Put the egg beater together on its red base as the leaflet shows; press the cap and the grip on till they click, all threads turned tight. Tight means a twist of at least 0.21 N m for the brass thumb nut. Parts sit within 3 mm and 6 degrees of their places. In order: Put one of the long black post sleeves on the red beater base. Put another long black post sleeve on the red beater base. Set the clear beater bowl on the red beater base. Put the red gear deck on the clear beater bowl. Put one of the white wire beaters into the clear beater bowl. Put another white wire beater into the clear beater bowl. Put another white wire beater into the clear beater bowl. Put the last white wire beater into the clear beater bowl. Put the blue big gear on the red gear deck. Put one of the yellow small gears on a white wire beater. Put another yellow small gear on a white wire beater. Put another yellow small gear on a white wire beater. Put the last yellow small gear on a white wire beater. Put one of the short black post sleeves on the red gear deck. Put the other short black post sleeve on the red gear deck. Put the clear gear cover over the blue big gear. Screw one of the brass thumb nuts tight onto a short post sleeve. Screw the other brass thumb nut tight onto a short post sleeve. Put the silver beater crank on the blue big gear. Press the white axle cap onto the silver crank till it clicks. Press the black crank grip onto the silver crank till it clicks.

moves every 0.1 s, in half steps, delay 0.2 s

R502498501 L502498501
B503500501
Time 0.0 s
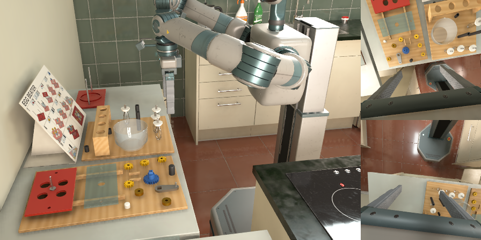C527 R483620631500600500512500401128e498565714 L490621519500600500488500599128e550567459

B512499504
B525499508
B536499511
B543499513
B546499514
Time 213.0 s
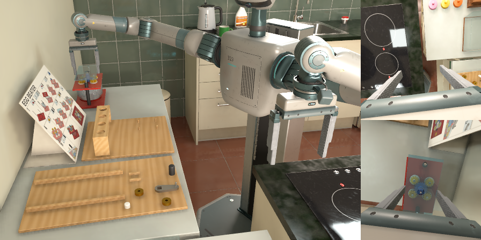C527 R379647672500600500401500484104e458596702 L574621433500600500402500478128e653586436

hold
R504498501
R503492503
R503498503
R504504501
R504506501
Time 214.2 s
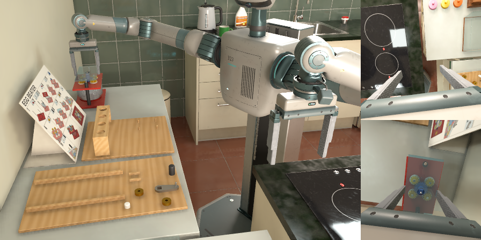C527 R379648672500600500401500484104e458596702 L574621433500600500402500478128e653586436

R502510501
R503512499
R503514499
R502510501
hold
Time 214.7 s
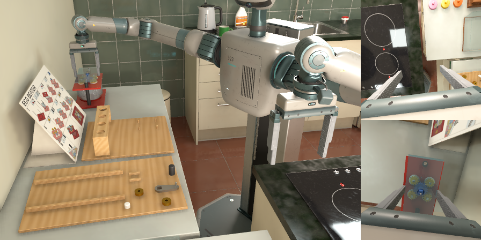C527 R379651672500600500401500484104e458597702 L574621433500600500402500478128e653586436

hold
R502498501
R502492501
R503490499
hold
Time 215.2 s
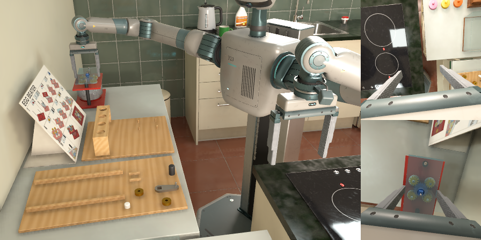C527 R379651672500600500401500484104e458597702 L574621433500600500402500478128e653586436

hold
R504496500
R504502500
R503508499
R503508499
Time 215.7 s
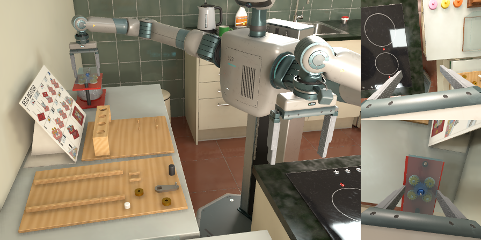C527 R379651672500600500401500484104e458597702 L574621433500600500402500478128e653586436

hold
hold
hold
R503500499502502501516
hold
hold
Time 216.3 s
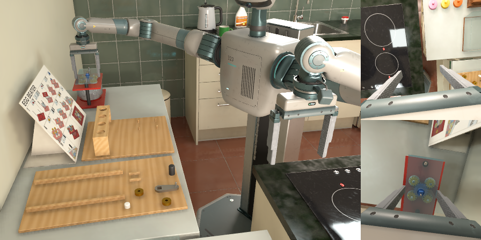C527 R379652672500600499401500484104e458597702 L574621433500600500402500478128e653586436

hold
R504494501
R504476500500498500500
R508458490500496500500
R520454456500488500500
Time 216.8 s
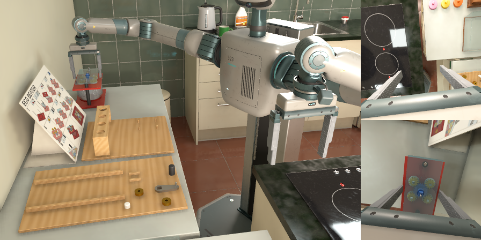C527 R379652672500600500401500485120e458597702 L574621433500600500402500478128e653586436

R537464418500478500500e492482488
R548478388500472500500
R555488375500468500460
R557498374500468500460
R558502372498468499460
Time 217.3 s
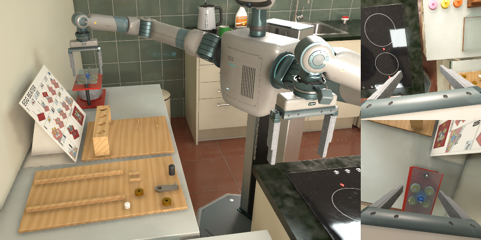C527 R386645655499600500405500470115e457594700 L574621433500600500402500478128e653586436

R558506372498468499460
R559508370499468497467e468474458
R558510372499468497500e465468451
R558510372498468499500e463470446
R558510372498468499500e461470439
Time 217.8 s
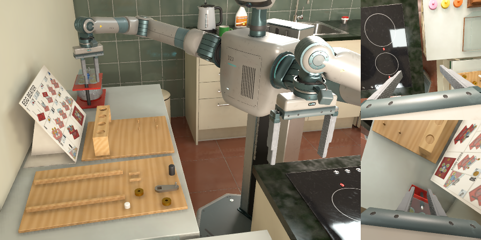C527 R397646630500600500413500450042e451590693 L574621433500600500402500478128e653586436

R558510372498468499500e457476431
R555512373498468499500e457472425
R555514373498468499500
R557514374498470499500
R557514374498470499500
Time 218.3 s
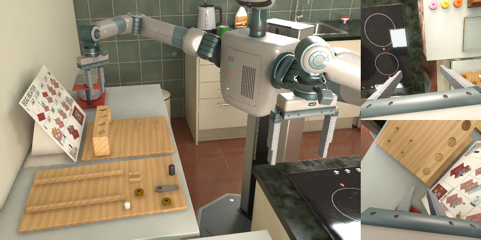C527 R408648603500600500428500431042e442584679 L574621433500600500402500478128e653586436

R555514373498468499500
R557516374498468499500e464478391
R557516374498468499500
R556516376498468499500
R555516375498468499500
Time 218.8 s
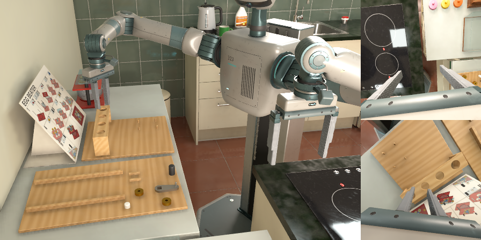C527 R420652575500600500445500416042e434580657 L574621433500600500402500478128e653586436

R555518375498468499500e482492370
R555518375500468500500
R555518375500468500500
R556518376497470501500
R556520376497470501500
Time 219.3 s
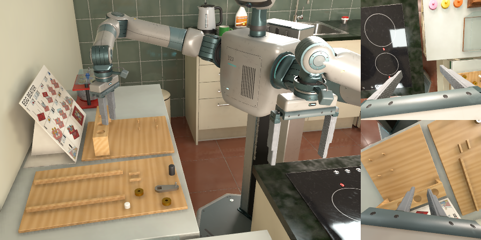C527 R432656548500600501467501406042e430578629 L574621433500600500402500478128e653586436

R554520377497470501500e512510370
R554522377498468499500e519512368
R554522377498468499500
R554524377498468499500
R554524377498468499500
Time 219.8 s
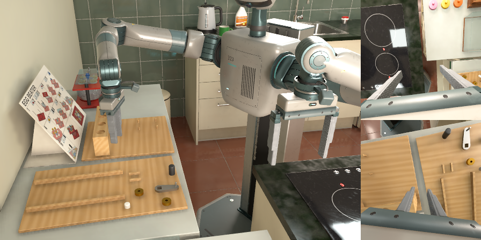C527 R443661521500600501489501401042e433580601 L574621433500600500402500478128e653586436

R554524377497468501500
R556526378497468501500
R555528380497468501500
R553530381497470501500e568532380
R550532386499470502500
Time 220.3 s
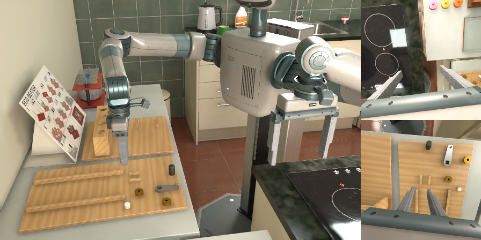C527 R455666494500600500513500401042e442587574 L574621433500600500402500478128e653586436

R541528406499476502500
R529520432497482501500
R515512465498490499500
hold
hold
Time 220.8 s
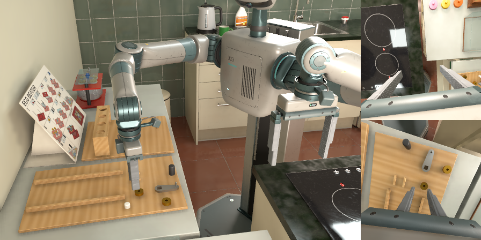C527 R464673472500600501532501405042e454592556 L575621432500600500402500478128e653586436

hold
hold
hold
R501498503
R500498504
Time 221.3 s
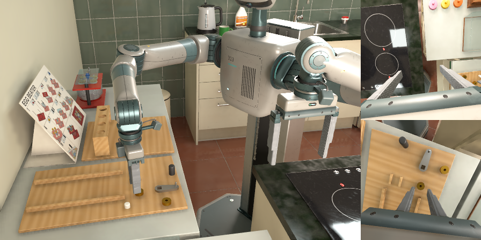C527 R464673472500600500533500405042e455593556 L574621433500600500402500478128e653586436

hold
hold
R500498504
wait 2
R508506507
R516516510
R517528511
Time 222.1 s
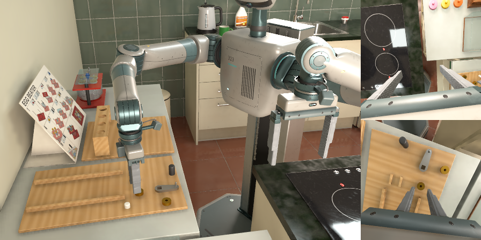C527 R464673472500600500533500405042e454593556 L574621433500600500402500478128e653586436

R512534509499500502500
R506532507
R503524503
R501512503
hold
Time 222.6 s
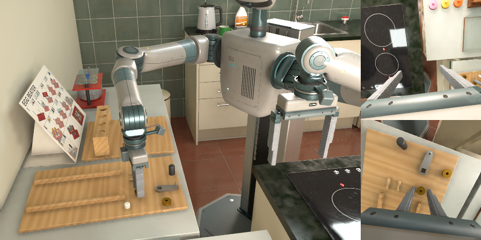C527 R467680473500600500533500405042e454596556 L574621433500600500402500478128e653586436

hold
R501498503500500500480
hold
R501498503
hold
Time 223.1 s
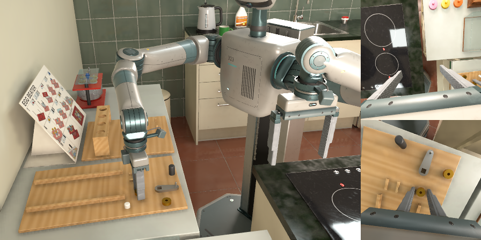C527 R467681473500600500533500405029e454596556 L574621433500600500402500478128e653586436

R501498503498500499492
hold
hold
hold
R495480513
R488464527
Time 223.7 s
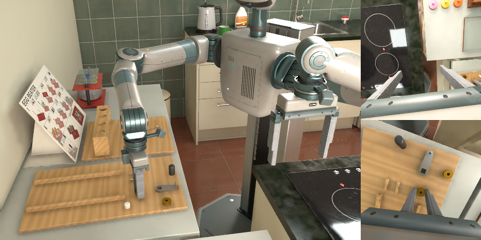C527 R467681473500600500533500405029e454596556 L574621433500600500402500478128e653586436

R472446558500500500500
R459442587
R449444609
R443448620
R442452623e445464610
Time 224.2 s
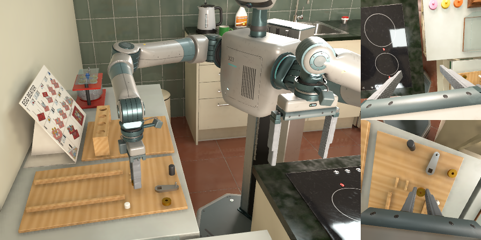C527 R462673483499600499533499406029e445589569 L574621433500600500402500478128e653586436

R442454623e451462614
R443458626
R441458625
R441460625503502499500
R441462625
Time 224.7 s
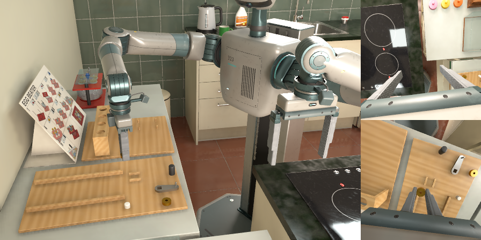C527 R449663509500600499533499406029e434582595 L574621433500600500402500478128e653586436

R440464627
R441464625e487488623
R440466627e493490623
R443466626e499492623
R441466625500502500500e504498621
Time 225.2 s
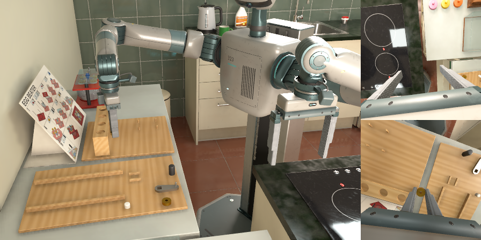C527 R436655535500600500532500405029e430579623 L574621433500600500402500478128e653586436

R440468627e510502619
R440470627e515504616
R440470627e519506609
R440470627e523508605
R440472627
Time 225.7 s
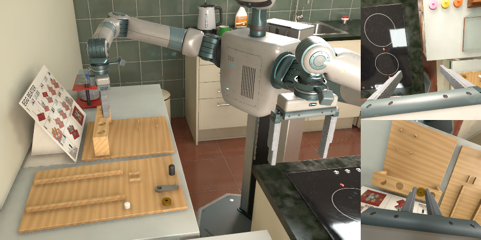C527 R423649562500600499531499405029e432579650 L574621433500600500402500478128e653586436

R441472625
R441474625502502501500
R440474627
R440476627e534514576
R440476627
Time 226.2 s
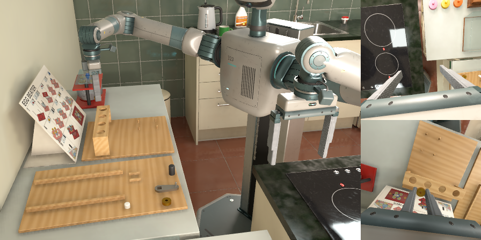C527 R410643588500600499531499405029e439583671 L574621433500600500402500478128e653586436

R441478625
R441480625
R440482627
R440484627
R440486627
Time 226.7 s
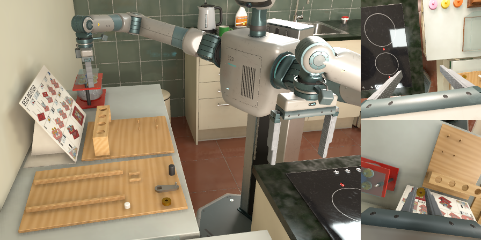C527 R396638618500600499531499405029e446587686 L574621433500600500402500478128e653586436

R441490625501502503500e521510531
R445496620e518506526
R454500600
R466504575
R480502544
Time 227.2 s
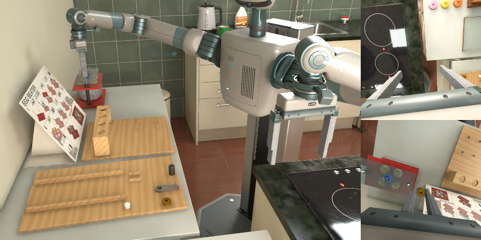C527 R384637642500600499530499405029e451590693 L574621433500600500402500478128e653586436

R493502519502500501500
R499498504
hold
hold
hold
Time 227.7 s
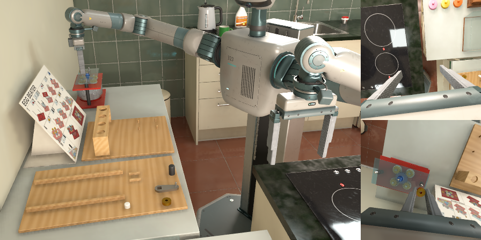C527 R381637649500600500530500405029e451590694 L574621433500600500402500478128e653586436

hold
hold
R503498499
hold
R503496499
R503496499
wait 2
R510512502
R514526503
R515534506
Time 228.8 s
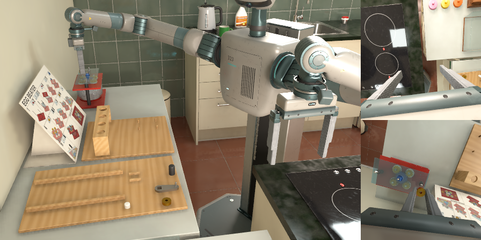C527 R381638649500600500530500405029e451590694 L574621433500600500402500478128e653586436

R513534505
R509530503
R506524502
R504514500
hold
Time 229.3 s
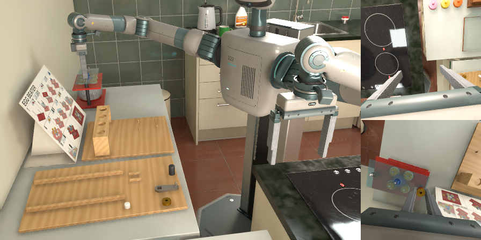C527 R383645650500600500530500404029e453593696 L574621433500600500402500478128e653586436

hold
R502498501
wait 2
R502502501
R502506501500508500500
R502506501500546500500
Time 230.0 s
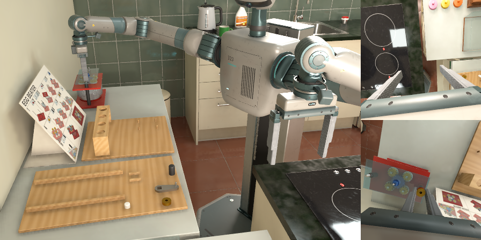C527 R383646650500600500530500405029e453594696 L574621433500600500402500478128e653586436

R502504501500588500500
R503500499498620499500
R502500501498632499500e499496497
R502500501497634501500
R502500501499636502500
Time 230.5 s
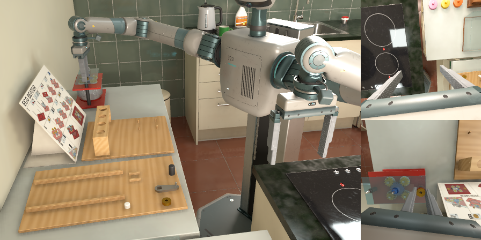C527 R383647650500600500479500402029e453594696 L574621433500600500402500478128e653586436

R502500501499636502500
R502500501500636500500
R504500501498636499500
R504500501497636501500e500496500
R504500501499636502500
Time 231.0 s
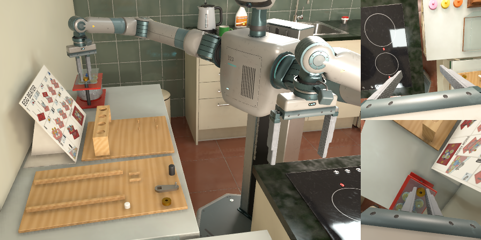C527 R383647650500600500403500475029e453594696 L574621433500600500402500478128e653586436

R504500501500636500500
R504500501500636500500
R504500501500636500500
R504500501500636500500
R504500501500636500500e499496497
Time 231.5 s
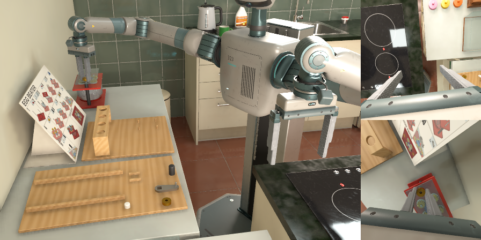C527 R383647650500600500420500561029e453594696 L574621433500600500402500478128e653586436

R504500500500636500500
R504500500500636500500
R504500500500636500500
R504500500500636500500
R504500500500636500500
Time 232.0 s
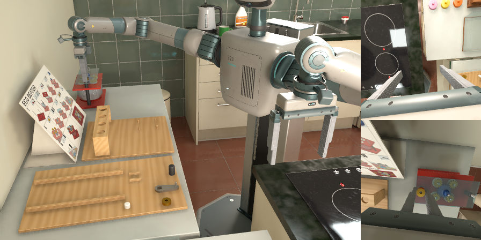C527 R383647650500600500509500600029e453594696 L574621433500600500402500478128e653586436

R504500500500636500500e504498501
R504500500500636500500
R504500500498636499500
R504500500498636499500
R504500500500636500500
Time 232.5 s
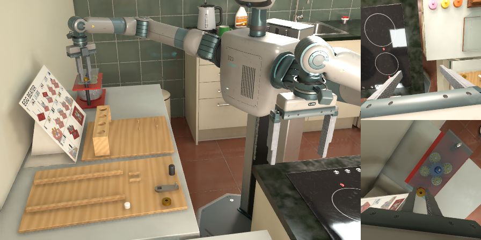C527 R383647650500600500589500546029e453594696 L574621433500600500402500478128e653586436

R504500500500636500500e499494497
R504500500500630500500
R503500499500592500500
R503500499500548500500
hold
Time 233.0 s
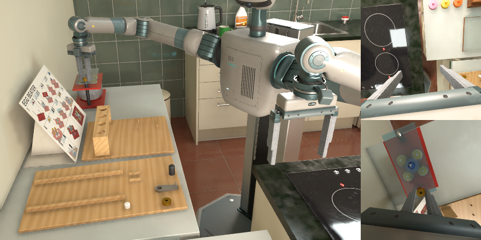C527 R383647650500600500584500446029e453593696 L574621433500600500402500478128e653586436

hold
hold
hold
R503500499499500502510
R503500499499500502508
hold
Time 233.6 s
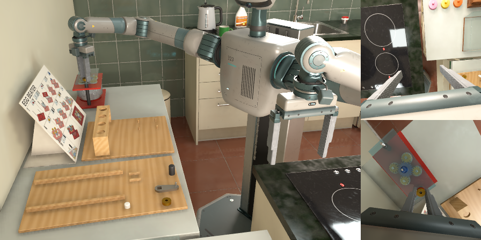C527 R383648650500600500580500440029e453593696 L574621433500600500402500478128e653586436

hold
R504496501500476500500
R504496501500434500500
R502498501500396500500
R502498501500376500500
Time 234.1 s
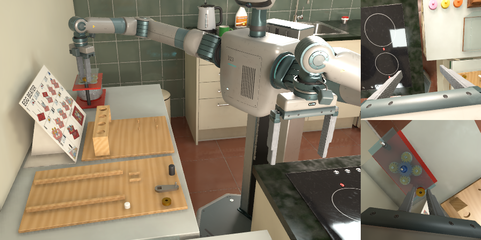C527 R383648649500600499587500452037e453594697 L574621433500600500402500478128e653586436

R502498501502370501500
R502498501502368501500e499496497
R502498501502368501500
R502496501500368500500
R502498501500368500500
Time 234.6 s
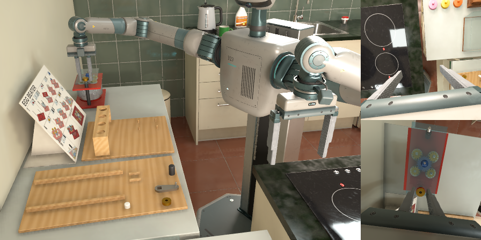C527 R383648650500600500594500533037e453594696 L574621433500600500402500478128e653586436

R502498501500368500500
R502498501500368500500
R502498501500368500500e501494498
R502498501500368500500
R502496501500368500500
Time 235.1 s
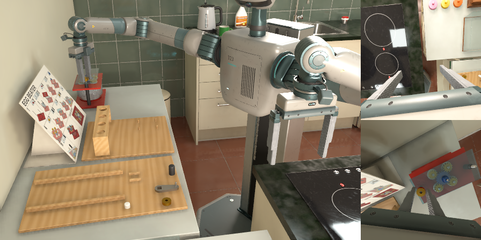C527 R383648650500600500525500597037e453594696 L574621433500600500402500478128e653586436

R502498501500368500500
R502498501500368500500
R502498501500368500500
R502498501500368500500
R502498501500368500500e499496497
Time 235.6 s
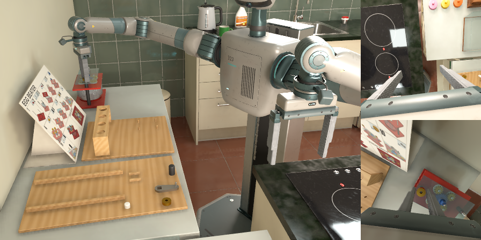C527 R383648650500600500426500568037e453594696 L574621433500600500402500478128e653586436

R502498501500368500500
R502498501500368500500
R502498501500368500500
R504498501500368500500
R502498501500368500500
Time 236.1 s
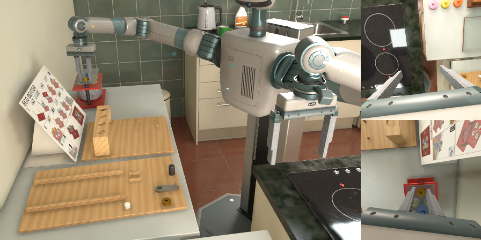C527 R383648650500600500403500477037e453594696 L574621433500600500402500478128e653586436

R502498501500366500500e499494497
R502498501500366500500
R503496499500368500500
R504498501500368500500
R502498501502392501500
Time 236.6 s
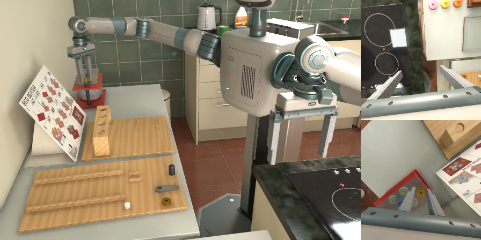C527 R383648650500600500457499410037e453594697 L574621433500600500402500478128e653586436

R502498501500432500500
hold
hold
hold
hold
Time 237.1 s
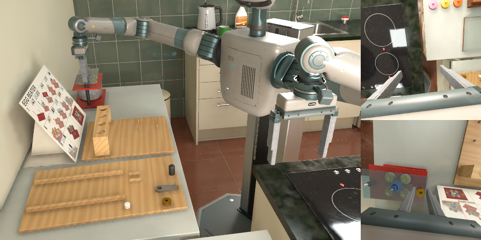C527 R383648650500600499514499401037e453594696 L574621433500600500402500478128e653586436

R502498501499500502484
hold
hold
hold
R503498499500524500500
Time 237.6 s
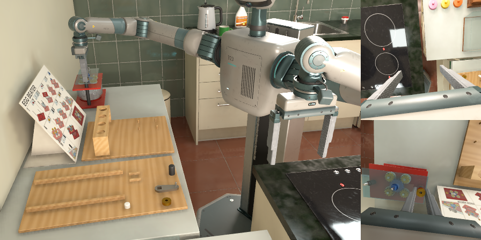C527 R383648650500600499515499401029e453594697 L574621433500600500402500478128e653586436

R503498499500566500500
R503498499500604500500
R503498499500624500500e501494498
R502498501500630500500
R502498501500632500500
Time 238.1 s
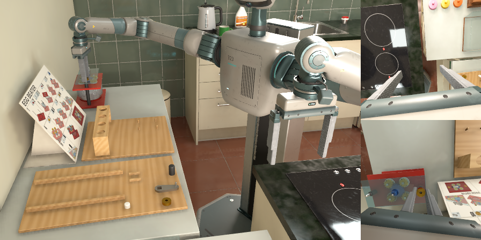C527 R383648650499600500475500403029e453594697 L574621433500600500402500478128e653586436

R502498501500632500500
R502498501500632500500
R502498501500632500500
R502498501500632500500e501496498
R502498501499632502500
